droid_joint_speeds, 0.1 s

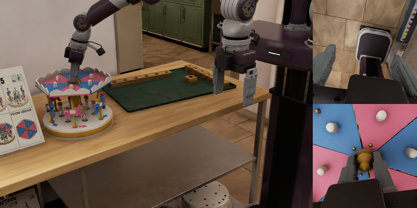R joints 32 74 9 36 0 45 0, 595 -519 1001, 22 -15 -96, -53 -85 1, 29. L joints -3 17 30 95 0 38 3, 439 168 1107, 0 0 -100, 0 -100 0, 94. Torso joints 866. Base. Camera 1107 773 1466, -53 -75 -40, -81 58 -2

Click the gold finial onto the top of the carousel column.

[-0.03, -0.03, 0.01, 0.03, -0.10, 0.03, 0.08, 0.49, 0.00, 0.00, 0.00, 0.01, 0.00, -0.01, -0.01, 0.00, 0.001, 0.000, 0.000, 0.00]
